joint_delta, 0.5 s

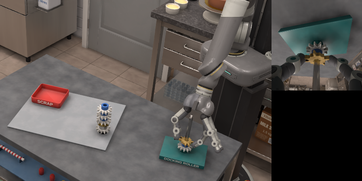R joints -38 23 -12 134 -14 -6 -66, 515 224 76, 43 18 -88, -37 93 0, 49, tips 0 -38 176, 30 122 159, 0 35 178, -30 125 157. Torso joints 840. Camera 1533 1015 1154, -56 -60 -57, -78 62 10

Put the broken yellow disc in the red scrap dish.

R499499499501501500500479t500510497i500491508m500485496r500490508
